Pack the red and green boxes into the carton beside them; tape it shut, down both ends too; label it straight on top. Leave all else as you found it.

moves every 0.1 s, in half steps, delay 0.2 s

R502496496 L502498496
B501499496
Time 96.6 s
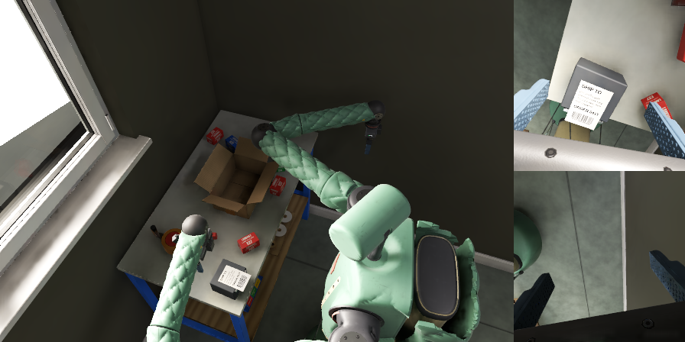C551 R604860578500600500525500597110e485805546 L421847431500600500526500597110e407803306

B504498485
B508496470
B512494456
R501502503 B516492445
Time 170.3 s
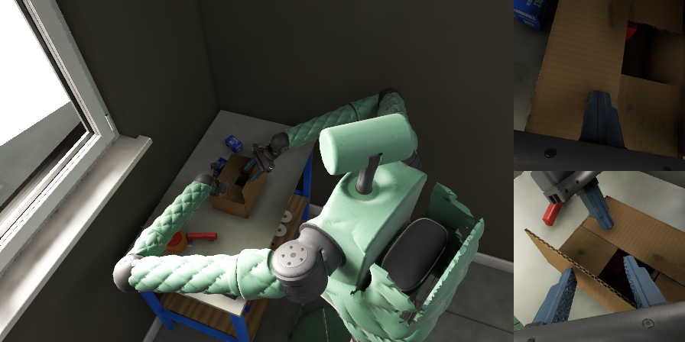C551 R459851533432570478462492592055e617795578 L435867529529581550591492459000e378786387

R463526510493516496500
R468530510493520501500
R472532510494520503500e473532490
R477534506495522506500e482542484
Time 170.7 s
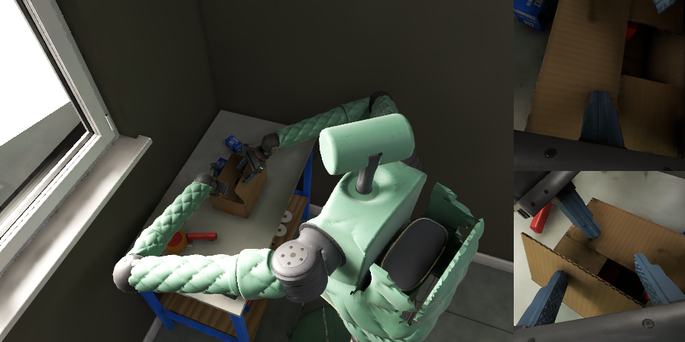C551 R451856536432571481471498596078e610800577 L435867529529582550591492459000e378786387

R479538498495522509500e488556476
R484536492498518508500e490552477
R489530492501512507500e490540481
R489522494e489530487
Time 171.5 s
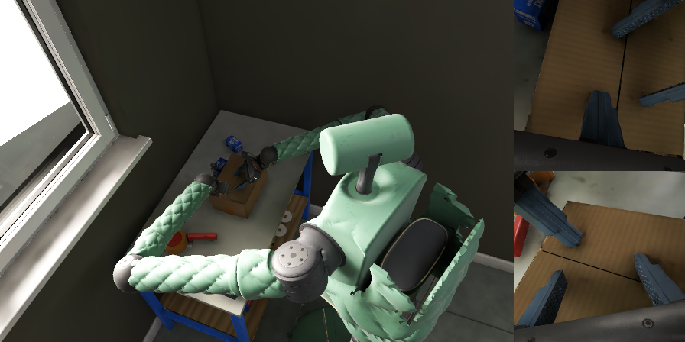C551 R445867536425565490487501599078e608813572 L435867529529581550591492459000e378787387

hold
L500484496
L499462493498502504540e495478509
L488458480497508519540e490460506
L478470464496514534540e488454501
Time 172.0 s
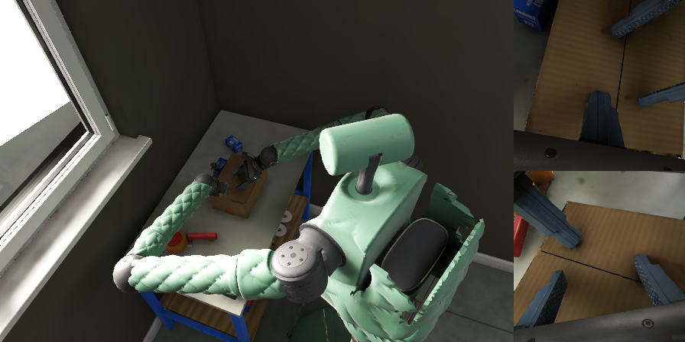C551 R445867536425565490487500599078e608813571 L435865528529582550591492459000e378784386

L468484449495520547540e489452499
L461490441493526555528
L458502437485528558500
L461514441478528554500
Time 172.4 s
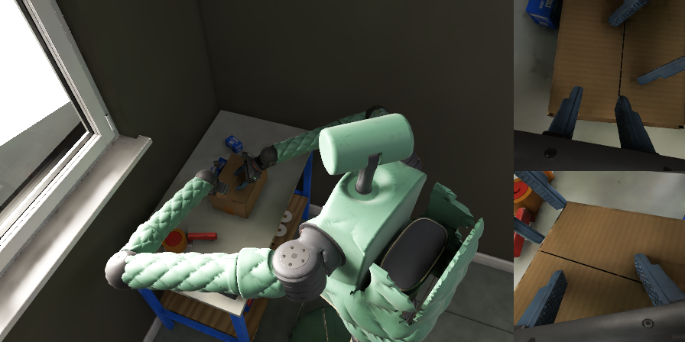C551 R446867536425565490487500599078e608813571 L430860520510589545584517448055e375773384

L463526442470528552500e500458543
L462534439464528551500e506464557
L465536443462528550500e509472561
L465538441462528550500e512474567
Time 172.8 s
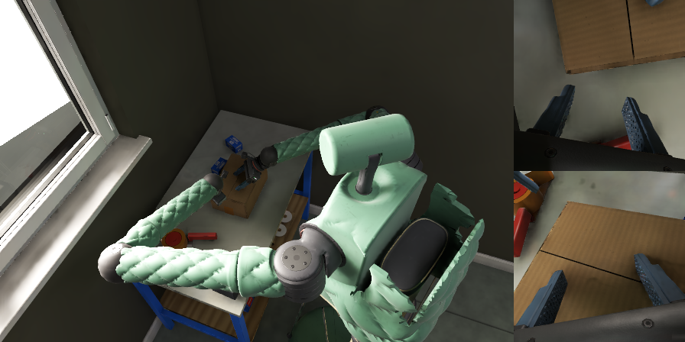C551 R445867536425565490487500599078e608813571 L421864507481594530559535427056e374764390

L465536441463526548500
L463534442463526548500
L464532445462526550500e518514557
L465532446461526548500e514548530
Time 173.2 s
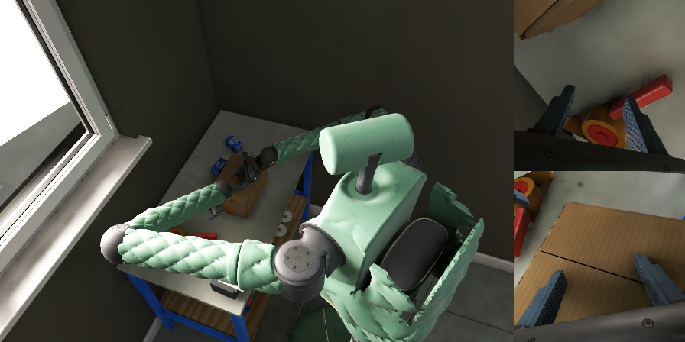C551 R446867536425565490487500599078e608813571 L413872495451586512529529409056e377759403

L470530450466524543500e513560518
L473524457471520539500e515538531
L481516467478516529500e514514534
L490508481486510518500e512506529
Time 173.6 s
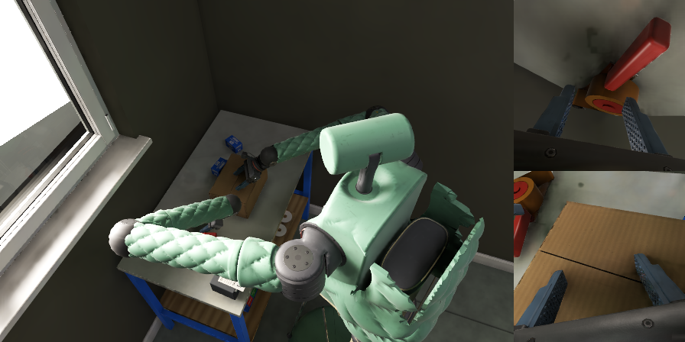C551 R445867536425565490487500599078e608813571 L405879484426567504503509400056e379767408

L497504489493504510500e507506517
Le503508506
hold
hold
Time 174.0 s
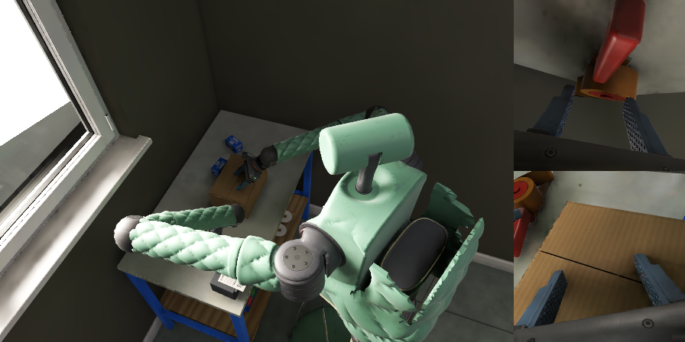C551 R446867536425565490487500599078e608813571 L403881481418557503496500400056e381768411

L499520497
L501540498e506546497
L501548498e507564483
L499548497e508558489
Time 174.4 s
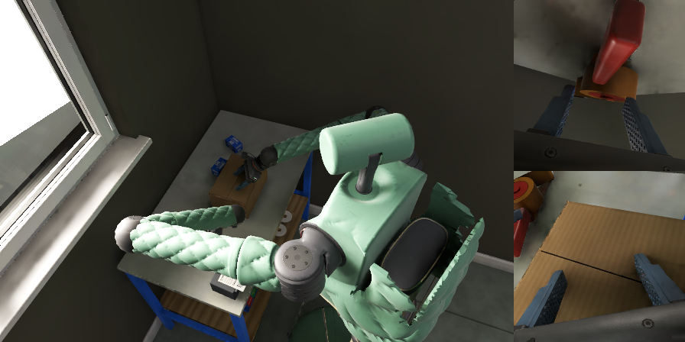C551 R446867536425565490487500599078e608813571 L403884481418557503497500400056e381772411

L499542497e511542501
R502504496 L501534498e511528510
L501520498
hold
